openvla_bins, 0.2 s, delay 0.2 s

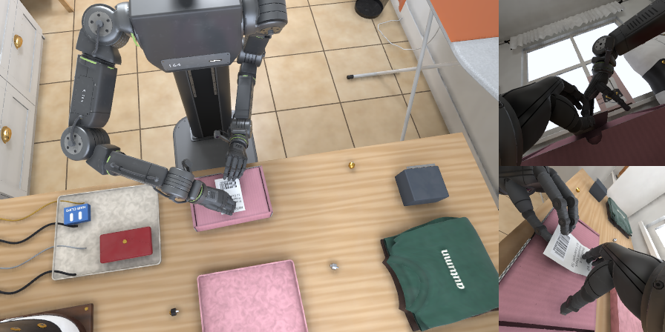R -102 112 968, -10 39 91, 99 11 6, 81, tips 13 -11 103, 18 89 104, 4 90 105, -11 90 102, -23 87 86. L -72 33 979, -28 96 -7, -16 2 99, 23, tips 14 -19 104, 18 -56 105, 3 -55 105, -10 -56 102, -23 -57 92. Base. Camera 1035, 2 -37 -93

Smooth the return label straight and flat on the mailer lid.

128 128 128 128 128 128 255 128 128 128 128 128 128 128 128 128 128 128 128 128 128 128 127 122 130 128 128 128 64 128 128 128 128 128 128 128 128 128 128 128 128 128 128 128 128 128 128
